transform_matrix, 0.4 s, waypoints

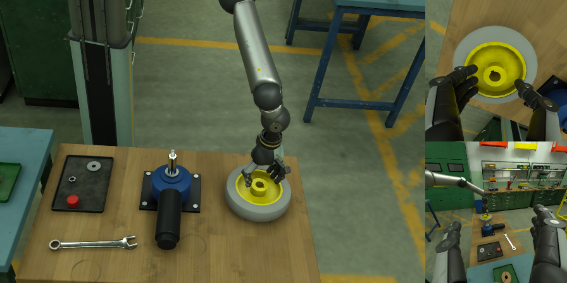R 559 -123 552, 2 100 -7, 100 -1 8, 126, tips 0 -75 145, 23 74 147, 0 74 147, -23 74 147. L 420 710 100, 0 0 -100, 61 -79 0, 66, tips 0 43 145, 23 -41 146, 0 -41 146, -23 -41 146. Camera 1364 672 1108, -72 -9 -69, -21 97 9
right matrix: -0.079 0.997 0.019 0.559 0.072 -0.014 0.997 -0.123 0.994 0.080 -0.071 0.552; gripper: 0.126; thumb: 0.000 -0.075 0.145; index: 0.023 0.074 0.147; middle: 0.000 0.074 0.147; ring: -0.023 0.074 0.147
left matrix: 0.792 0.610 -0.002 0.420 0.610 -0.792 0.004 0.710 0.001 -0.004 -1.000 0.100; gripper: 0.066; thumb: 0.000 0.043 0.145; index: 0.023 -0.041 0.146; middle: 0.000 -0.041 0.146; ring: -0.023 -0.041 0.146

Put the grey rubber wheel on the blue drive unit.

right matrix: -0.080 0.997 0.019 0.559 0.071 -0.014 0.997 -0.123 0.994 0.081 -0.070 0.552
left matrix: 0.792 0.610 -0.010 0.416 0.610 -0.792 0.003 0.711 -0.006 -0.008 -1.000 0.060
